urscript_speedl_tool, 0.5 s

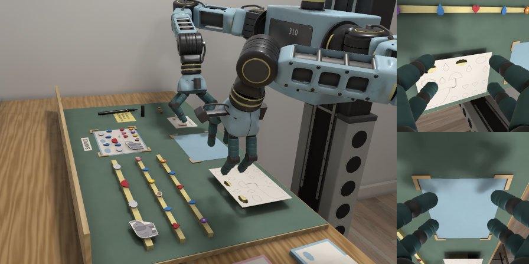R 6 387 1058, 10 97 -24, 93 0 38, 53, tips 19 -32 117, 19 36 121, -19 36 121, -19 -36 121. L 73 320 690, -14 92 35, -34 -38 86, 59, tips 19 36 131, 19 -39 131, -19 -39 131, -19 39 131. Base. Camera 451, 2 37 93, 100 -5 0

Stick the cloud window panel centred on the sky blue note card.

speedl(in_tool([0.001, 0.000, 0.000, 0.00, 0.00, 0.00]), a=5) # right
rq_move(206) # right
set_thumb([0.000, 0.020, -0.006]) # right
set_index([0.000, -0.020, -0.007]) # right
set_middle([0.000, -0.020, -0.007]) # right
set_ring([0.000, 0.020, -0.007]) # right
speedl(in_tool([-0.083, -0.115, 0.009, -0.55, 0.00, 0.00]), a=5) # left
rq_move(213) # left
set_thumb([0.000, -0.034, 0.000]) # left
set_index([0.000, 0.035, 0.000]) # left
set_middle([0.000, 0.035, 0.000]) # left
set_ring([0.000, -0.035, 0.000]) # left
set_base([0.000, 0.000, 0.000])
